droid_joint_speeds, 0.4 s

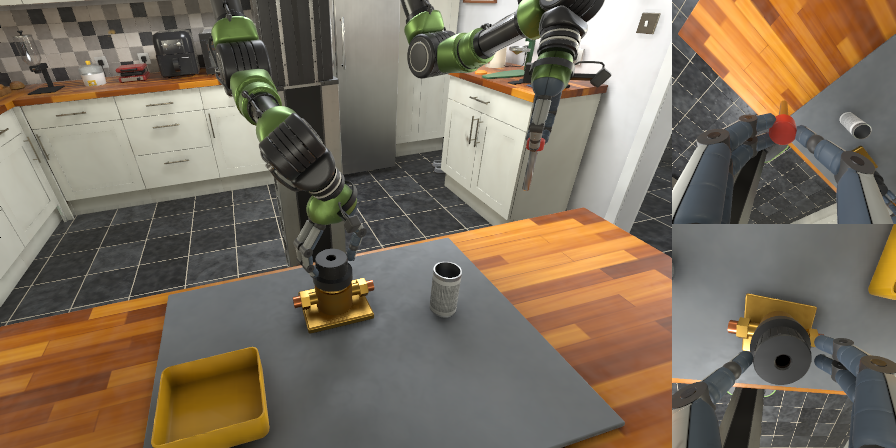R joints -4 33 52 34 -92 80, 648 -135 130, 2 -9 -100, 22 -97 9, 66, tips 0 -43 145, 12 41 146, -12 41 146. L joints 11 28 88 32 -95 128, 647 280 294, -3 4 -100, 65 -76 -5, 19, tips 0 19 145, 12 -17 146, -12 -17 146. Torso joints 833. Base. Camera 1186 -278 551, -82 24 -53, 31 95 -5

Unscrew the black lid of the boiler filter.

[-0.07, -0.32, 0.50, -0.46, 0.96, 1.98, 0.47, 0.000, 0.000, 0.000, 0.000, 0.000, 0.000, 0.000, 0.000, 0.000, 0.00, 0.00, 0.00, 0.00, 0.00, 0.00, 0.96, 0.000, 0.000, 0.000, 0.000, 0.000, 0.000, 0.000, 0.000, 0.000, 0.000, 0.000, 0.000, 0.000]
